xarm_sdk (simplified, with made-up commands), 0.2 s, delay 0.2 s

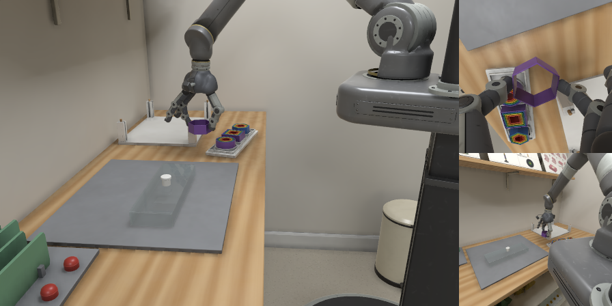R 649 -58 124, 6 -1 -100, 100 3 6, 66, tips 0 -46 176, 30 108 169, 0 43 178, -30 109 169. Camera -11 1010 472, 43 -83 -35, -89 -45 -1
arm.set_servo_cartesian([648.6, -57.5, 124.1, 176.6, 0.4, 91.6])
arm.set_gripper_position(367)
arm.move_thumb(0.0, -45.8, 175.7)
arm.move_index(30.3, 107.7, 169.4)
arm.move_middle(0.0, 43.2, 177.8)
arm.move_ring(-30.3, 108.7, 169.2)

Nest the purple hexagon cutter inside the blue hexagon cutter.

arm.set_servo_cartesian([627.4, -159.1, 124.0, 177.1, 0.4, 94.2])
arm.set_gripper_position(286)
arm.move_thumb(0.0, -42.3, 175.2)
arm.move_index(30.3, 108.6, 169.0)
arm.move_middle(0.0, 37.9, 177.2)
arm.move_ring(-30.3, 108.3, 169.4)
